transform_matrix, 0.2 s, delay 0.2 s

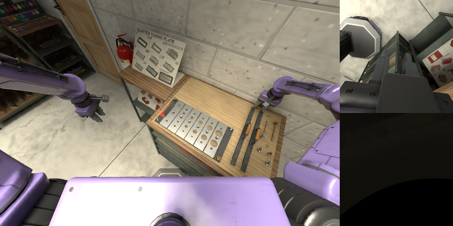R 544 -582 27, 10 -8 -99, -62 -79 0, 34. L 409 354 131, -1 0 -100, 100 -4 -1, 28. Base. Head 0 58. Camera 119 0 630, 53 0 -85, 0 -100 0
right matrix: 0.781 -0.616 0.100 0.544 -0.611 -0.788 -0.079 -0.582 0.128 0.001 -0.992 0.027; gripper: 0.034
left matrix: 0.038 0.999 -0.005 0.409 0.999 -0.038 0.000 0.354 -0.001 -0.005 -1.000 0.131; gripper: 0.028
base: 0.000 0.000 0.000
head: -0.002 1.012

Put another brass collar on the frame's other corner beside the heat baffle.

right matrix: 0.781 -0.617 0.101 0.544 -0.611 -0.787 -0.080 -0.582 0.129 0.000 -0.992 0.027; gripper: 0.012
left matrix: 0.038 0.999 -0.005 0.409 0.999 -0.038 -0.001 0.353 -0.001 -0.005 -1.000 0.131
